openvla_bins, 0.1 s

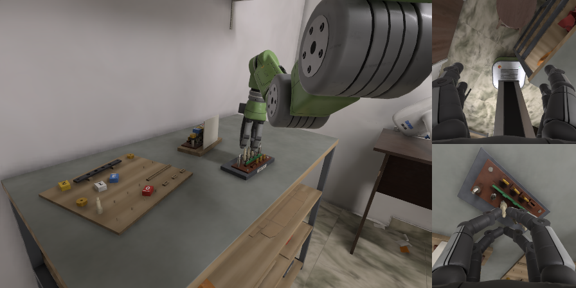R 107 2 770, -15 93 34, 1 34 -94, 4, tips 18 -10 147, 18 10 148, -18 5 146, -18 -8 146. L -264 117 118, -5 93 37, 16 -36 92, 126, tips 18 74 147, 18 -74 147, -18 -74 147, -18 74 147. Base. Camera 357, 6 -93 -37

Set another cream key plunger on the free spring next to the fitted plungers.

128 128 128 128 128 128 11 128 127 128 128 129 128 128 129 128 128 127 128 128 128 128 128 128 128 255 128 128 128 128 128 128 128 128 128 128 128 128 128 128 128
